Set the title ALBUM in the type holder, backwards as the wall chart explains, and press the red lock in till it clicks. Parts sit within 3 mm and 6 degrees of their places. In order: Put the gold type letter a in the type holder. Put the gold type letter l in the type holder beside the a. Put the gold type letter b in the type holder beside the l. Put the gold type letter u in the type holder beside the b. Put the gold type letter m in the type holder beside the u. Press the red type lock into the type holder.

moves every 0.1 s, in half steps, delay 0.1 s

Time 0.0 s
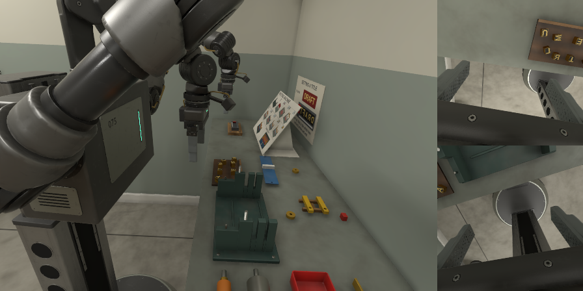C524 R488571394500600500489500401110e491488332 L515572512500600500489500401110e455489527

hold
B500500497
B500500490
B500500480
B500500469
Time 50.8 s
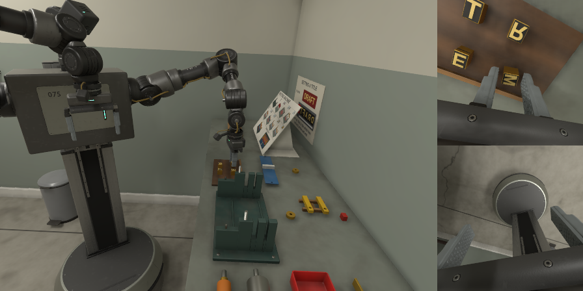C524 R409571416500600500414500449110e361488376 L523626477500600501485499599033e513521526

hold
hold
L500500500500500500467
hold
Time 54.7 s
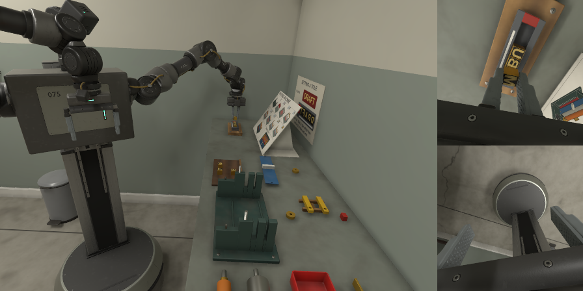C524 R409571416500600500414500449110e361488376 L535609604499600499600501507020e486512562

L503522548501518498500
L503516521
hold
L498498499502500501500
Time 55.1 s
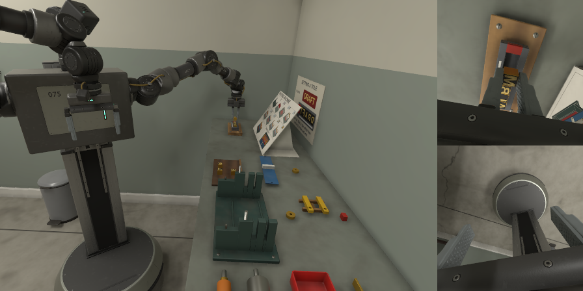C524 R409571416500600500414500449110e361488376 L537613613500600500600500496020e488522565

hold
hold
L500510500
L500518500
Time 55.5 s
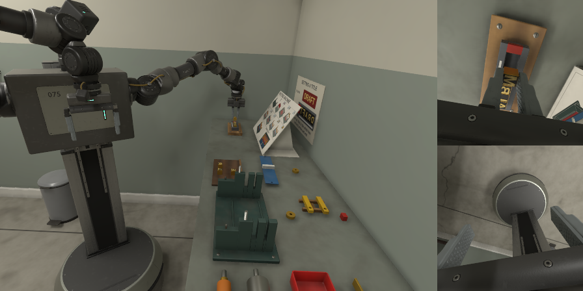C524 R409571416500600500414500449110e361488376 L536613613500600500600500495020e488522564

L500522500
L500520500
L498520499
L498520499
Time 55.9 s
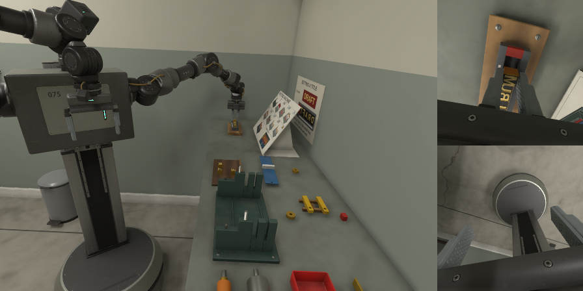C524 R409571416500600500414500449110e361488376 L537617613500600500600500496020e489524565

L498514496
L499508494
L499504497
hold
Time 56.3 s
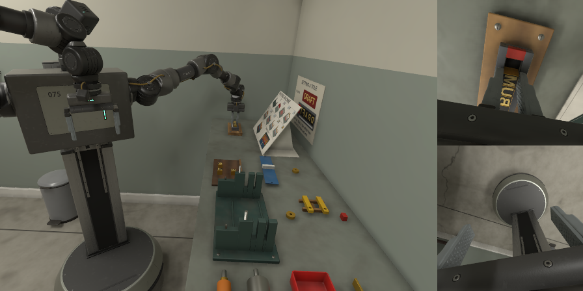C524 R409571416500600500414500449110e361488376 L536620613500600500600500496020e489526565

hold
hold
L498502499500500500516
hold
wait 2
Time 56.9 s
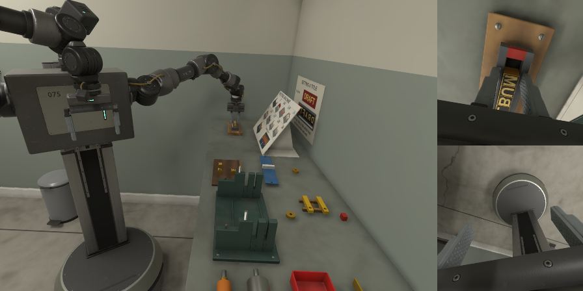C524 R409571416500600500414500449110e361488376 L536621613500600500600500496036e489526565

hold
hold
L500476500500500500514
L501452496500502500500
L500434471501508498500
